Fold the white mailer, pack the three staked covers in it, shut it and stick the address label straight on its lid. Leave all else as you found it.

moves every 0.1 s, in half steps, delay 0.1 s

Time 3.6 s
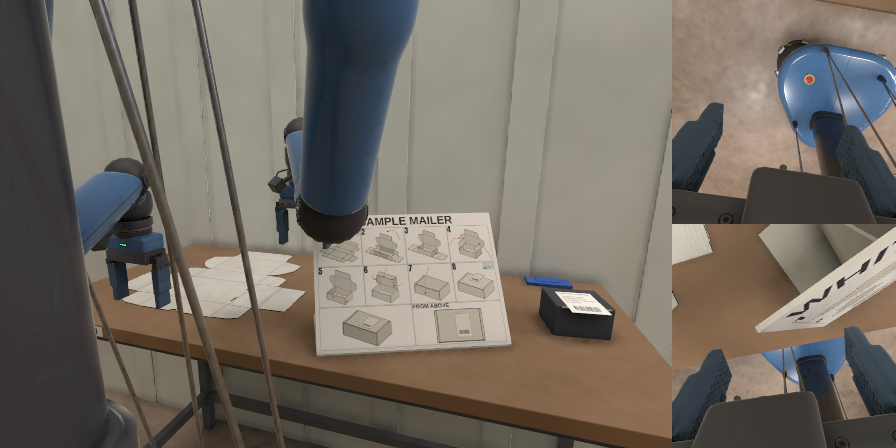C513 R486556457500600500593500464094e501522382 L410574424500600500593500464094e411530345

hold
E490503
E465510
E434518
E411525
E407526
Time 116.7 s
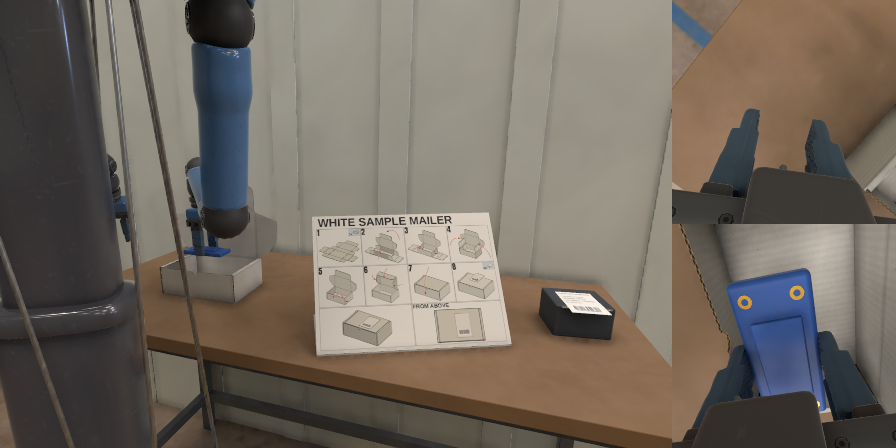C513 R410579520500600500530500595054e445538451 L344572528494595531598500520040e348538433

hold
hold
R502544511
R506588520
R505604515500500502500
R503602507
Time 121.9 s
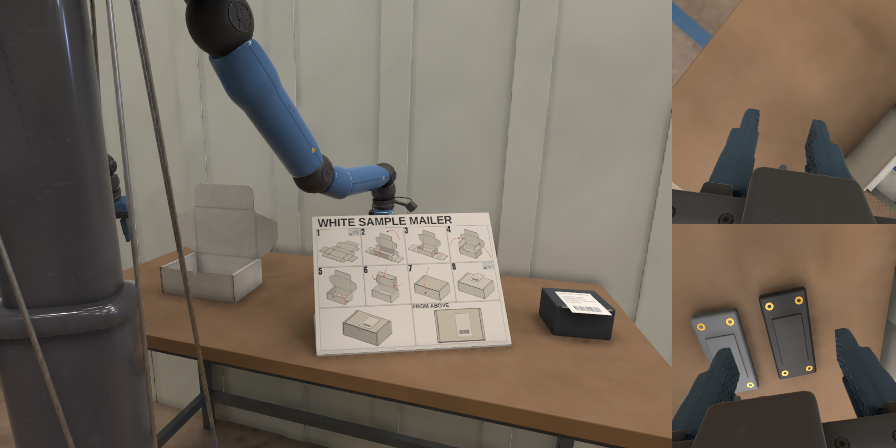C513 R544586544505600505525494596080e490518480 L344571528494595531598500520040e348538433

R558518407492502506500
R551514413492500506500
R530508447
R508504481
hold
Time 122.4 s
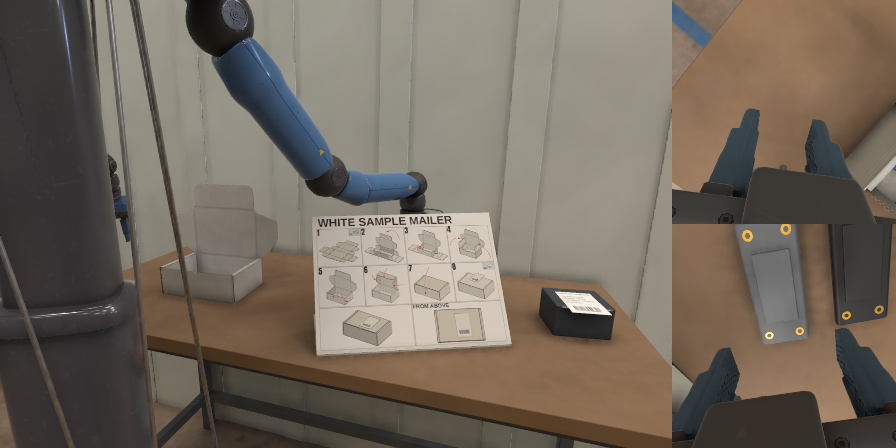C513 R558590522499600500526500596080e497519471 L344571528494595531598500520040e348538433

hold
hold
hold
R477526509500502500488
R455552516500504500500
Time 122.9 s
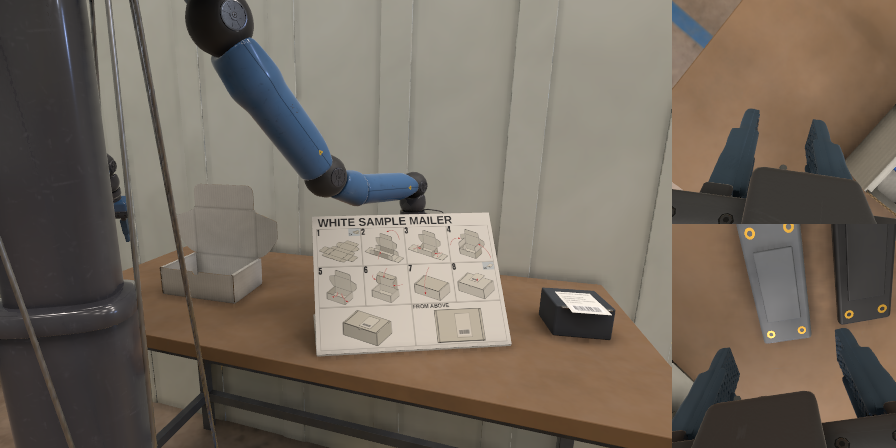C513 R557591523500600500527500596080e496520471 L344571528494595531598500520040e348538433

R454558514500504500500
R469552509
R485548505500502500497
R495540503
R500524500
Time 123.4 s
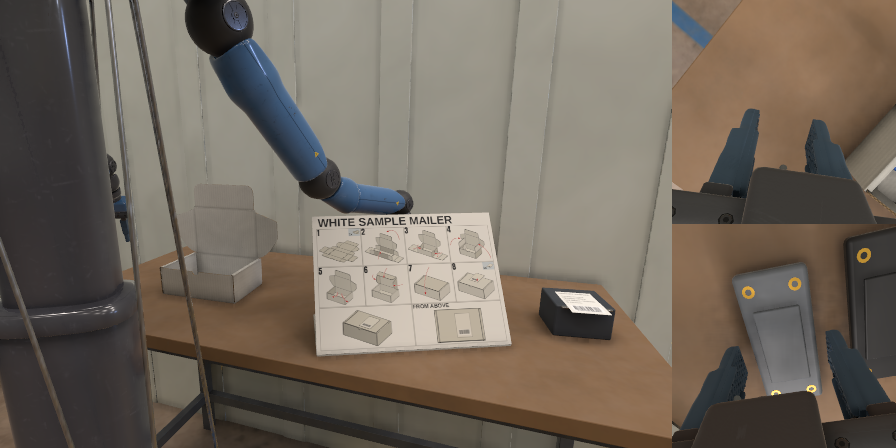C513 R548606526500600500529500596066e495519474 L344572528494595531598500520040e348538433

hold
hold
R498498498500500500474
hold
hold
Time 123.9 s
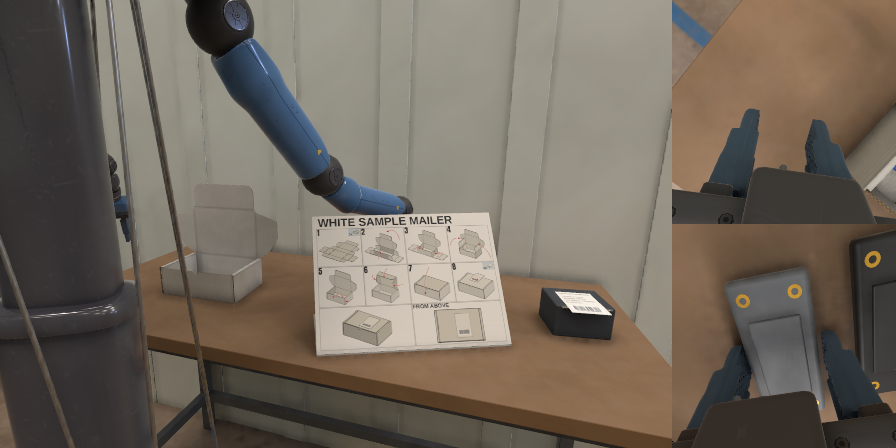C513 R548608525500600500529500596055e495519474 L344571528494595531598500520040e348538433

hold
hold
hold
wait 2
R500494500
R500466500
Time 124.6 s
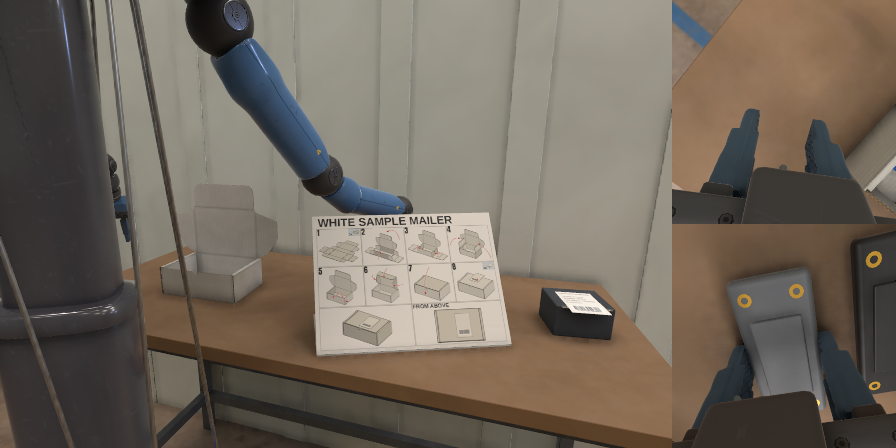C513 R548608525500600500529500596054e495519474 L344571528494595531598500520040e348538433

R500436500
R500420500
R498424500
R498454500
R500484500
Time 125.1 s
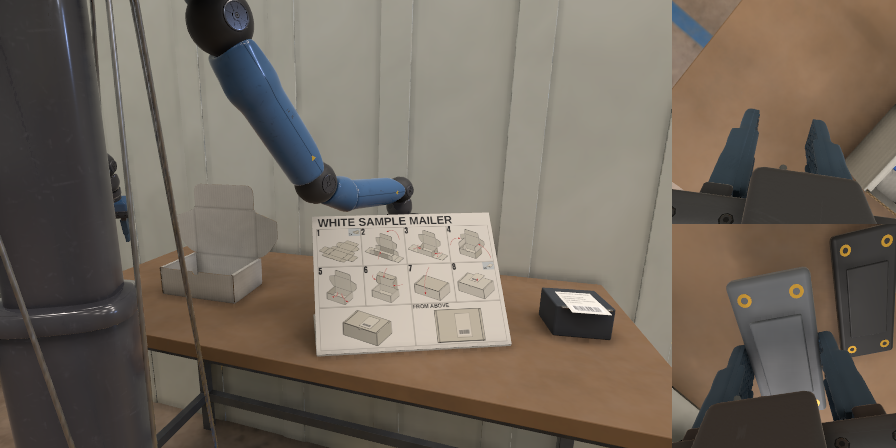C513 R548591525500600500529500596054e491523470 L344571528494595531598500520040e348538433

hold
hold
R467482527503498497500
R432466554505496495500
R416460561503494495500
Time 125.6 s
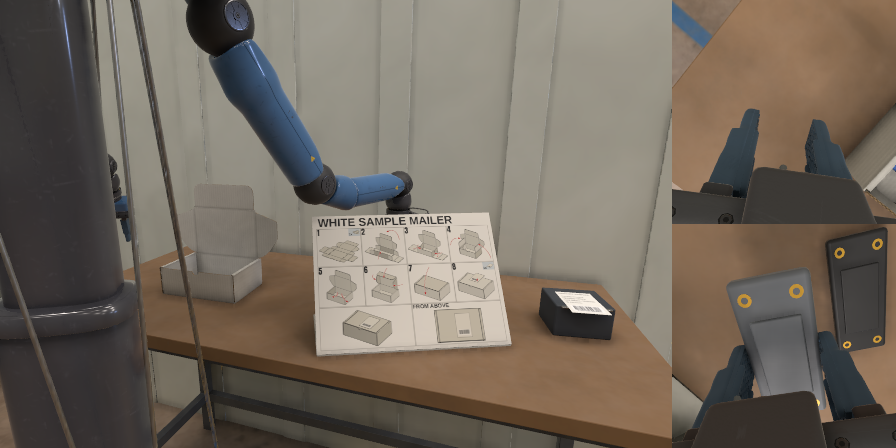C513 R546589528501600501529499596054e489524471 L344571528494595531598500520040e348538433

R415460558503494497500
R412460552505496497500
R412460544505498497500
R408462526502498498500
R404464509502496498500
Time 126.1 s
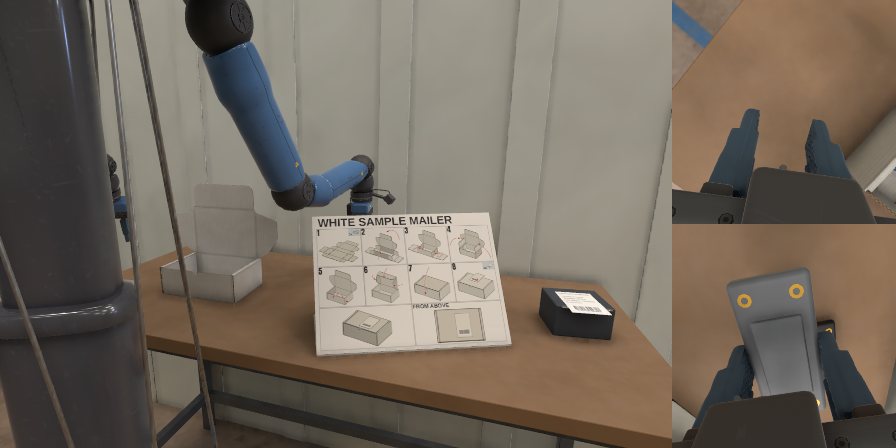C513 R520577544506600505524494597054e475529472 L344572528494595531598500520040e348538433

R403470484502496498500
R407476458502498498500
R418486436
R428496422500500500500
R433506415
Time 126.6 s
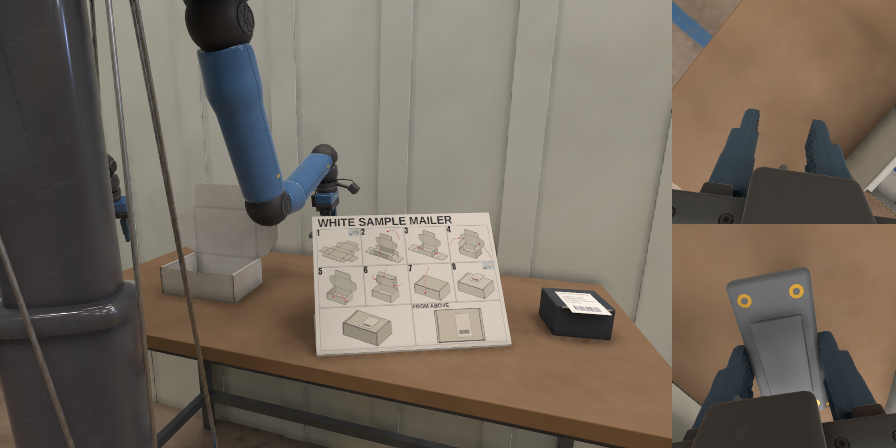C513 R497570537507599507522491597054e464535461 L344572528494595531598500520040e348538433

R436510412
R433514415
R428516422
R417518432
R411518443
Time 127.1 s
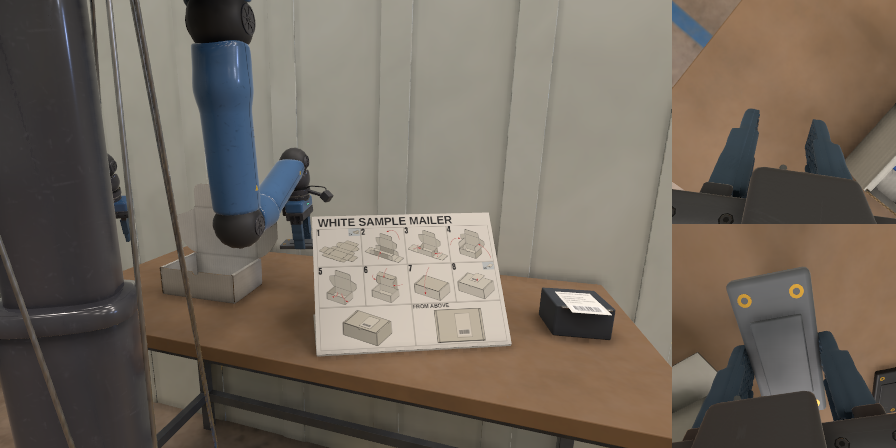C513 R478573514508599507522491597054e454540436 L344571528494595531598500520040e348538433

R402518461497502503500
R396516480
R394514498497502505500
R394512513497504505500
R394510525497504505500
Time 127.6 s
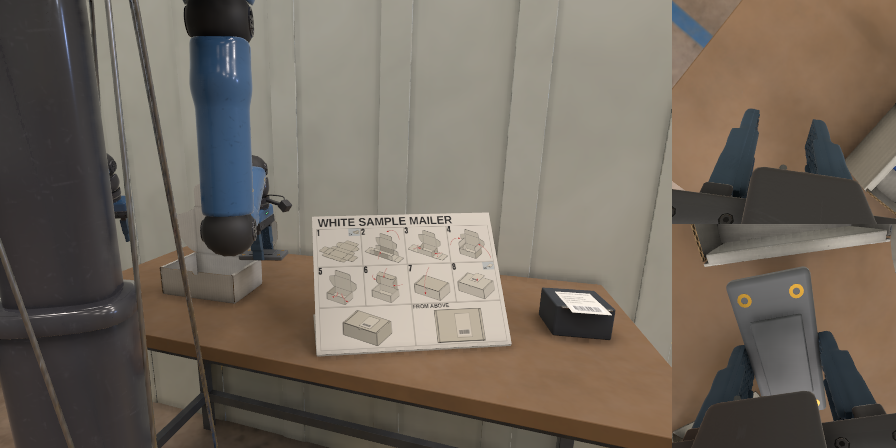C513 R448578506506600505524493597054e455540427 L344571528494595531598500520040e348538433

R394506533497504505500
R397504540497504505500
R398502544496504507500
R401500549494506507500
R409498549494506507500
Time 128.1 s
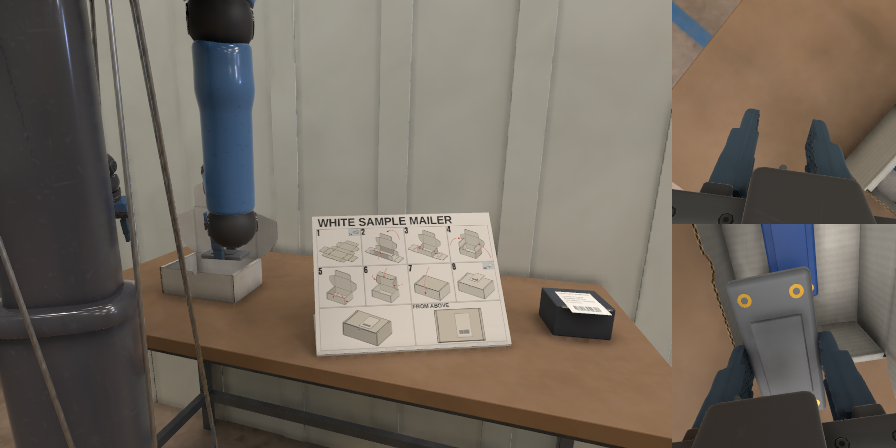C513 R420579515502600502528498596054e448539445 L344571528494595531598500520040e348538433

R443498532
R481498512
hold
R502498500
R502506502
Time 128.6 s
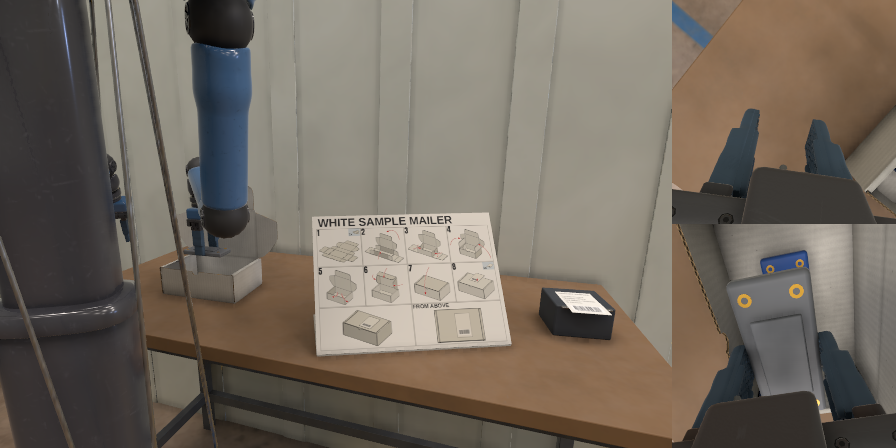C513 R410579521500600500530500595054e445538451 L344572528494595531598500520040e348538433

R504538511
R506574518
R506592512502500500500
R503588505
R502566498
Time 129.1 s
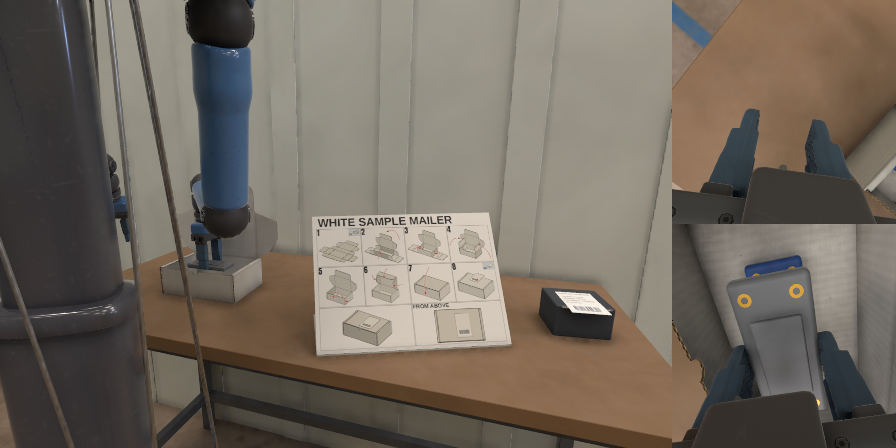C513 R411593523500600500530500595054e445538451 L344572528494595531598500520040e348538433

R500542498500500500518
R498520498
hold
hold
hold
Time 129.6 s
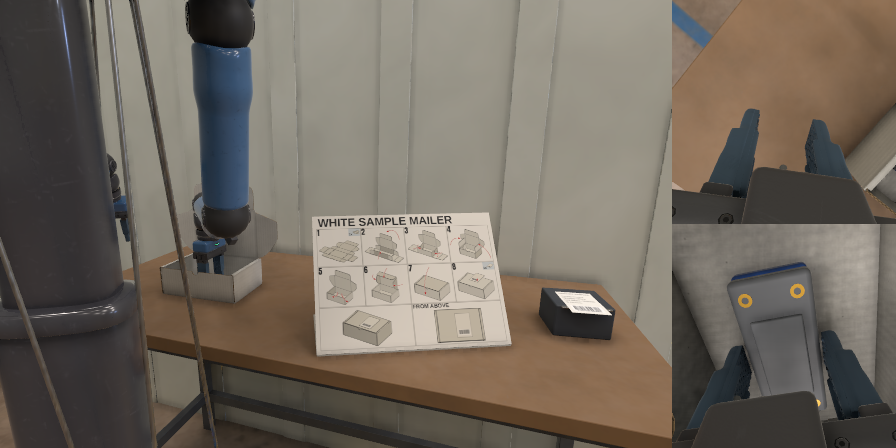C513 R411603523500600500530500595072e445538451 L344571528494595531598500520040e348538433

hold
hold
hold
hold
hold
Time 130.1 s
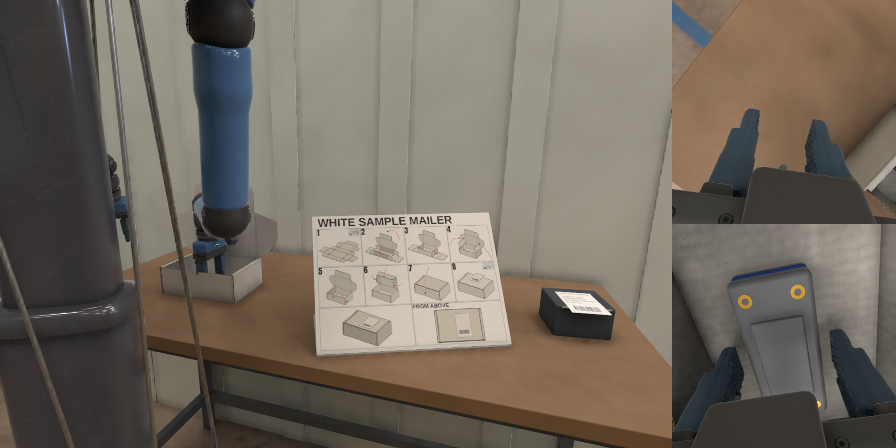C513 R411603523500600500530500595072e445538451 L344571528494595531598500520040e348538433

R500460500
R500420500
R500406500
R507412495500500500508
R535438471505498497500
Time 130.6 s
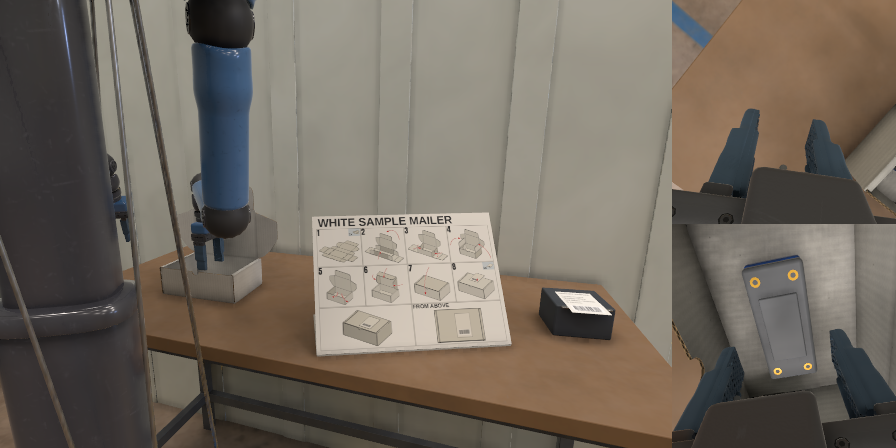C513 R412585523500600501530500595072e445538451 L344571528494595531598500520040e348538433

R566466445508498494500
R584478437508500492500
R589478440508500492500
R596478450508500494500
R597476463508500494500
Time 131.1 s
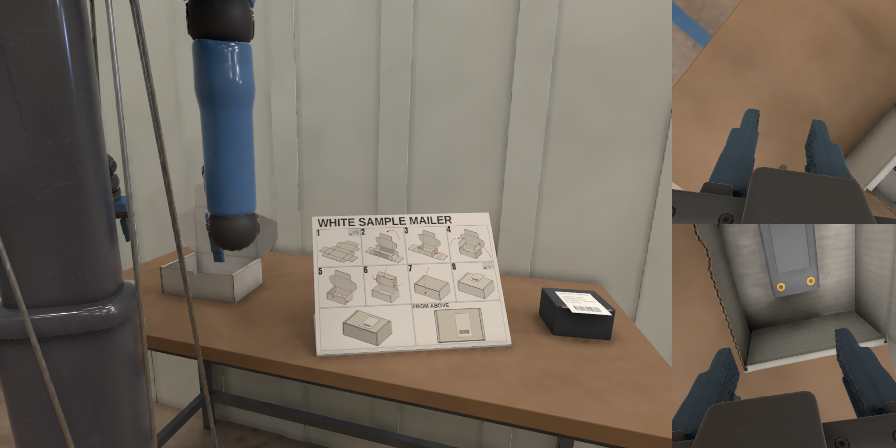C513 R431578510505600508529491595080e453540435 L344571528494595531598500520040e348538433

R601476478506500493500
R604478495506500493500
R604480513505500495500
R602480527505502495500
R599482543
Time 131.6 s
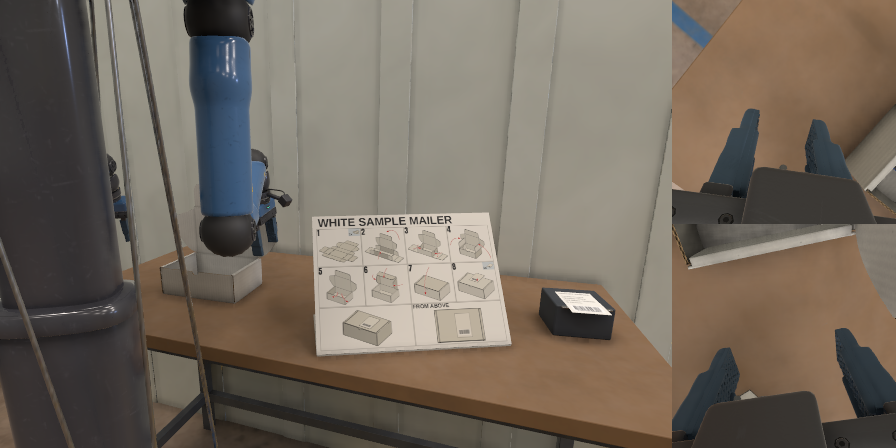C513 R461571509509599514529484594080e453540425 L344571528494595531598500520040e348538433

R592484554503502497500
R589488561503502497500
R585490567
R582492572500502498500
R579496576500504498500
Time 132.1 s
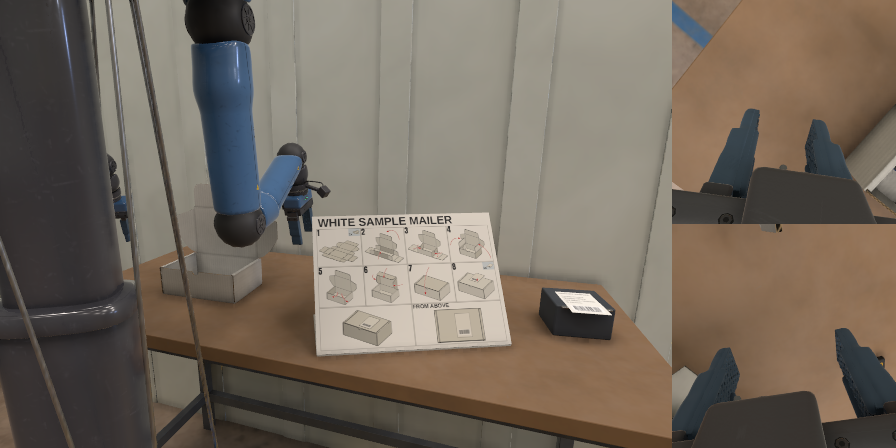C513 R484568526510598516530482594080e457539445 L344571528494595531598500520040e348538433

R577498575
R577500575500504500500
R577504575500504502500
R578508571500504502500
R582514564498504502500
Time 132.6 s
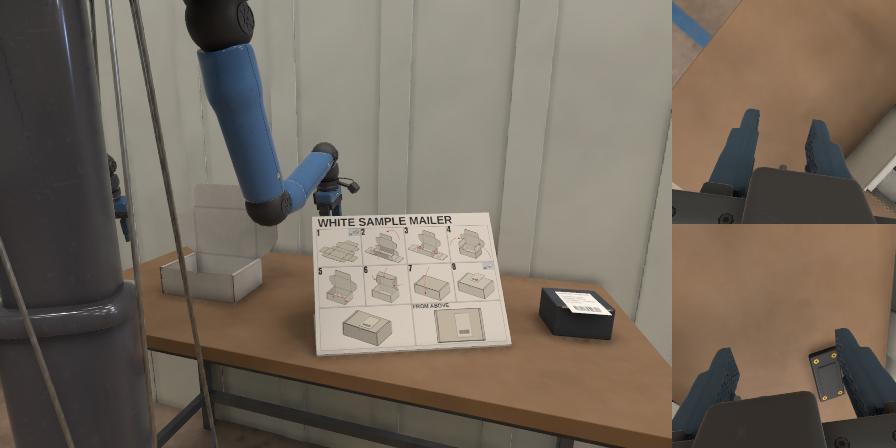C513 R503569544510598514533483593080e466534463 L344571528494595531598500520040e348538433

R588518555498504502500
R594524538497504503500
R596530518495506505500
R594536491495506505500
R590538467495506505500
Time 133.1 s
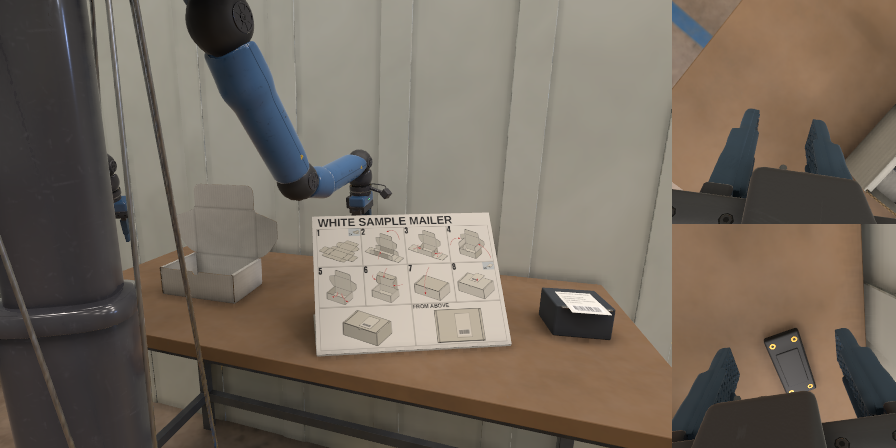C513 R528576555506599510538489592080e481523480 L344572528494595531598500520040e348538433

R580540444495506505500
R571538430493506505500
R563536422490506506500
R558532417490506508500
R553532412490506508500
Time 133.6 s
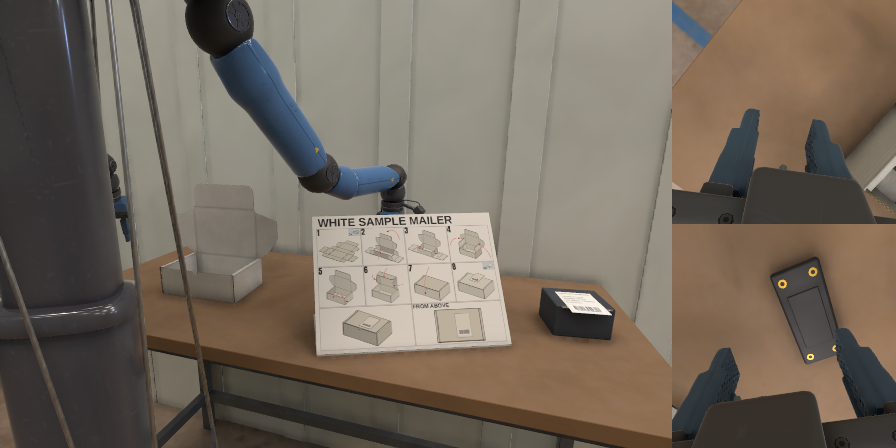C513 R549588535499600501544499590080e495518477 L344571528494595531598500520040e348538433

R546528416490506506500
R526516449493504505500
R508504483498502502500
hold
hold
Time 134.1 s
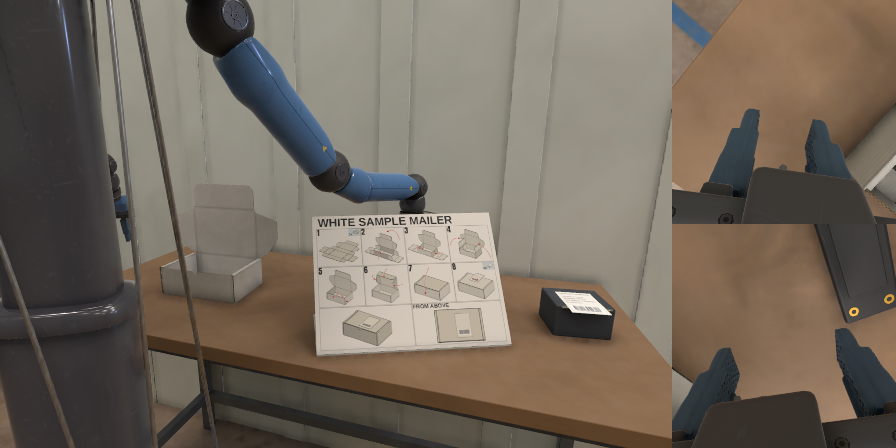C513 R556592523496600497547505588080e499517474 L344571528494595531598500520040e348538433

hold
hold
B499498502
B495493508
B490486516
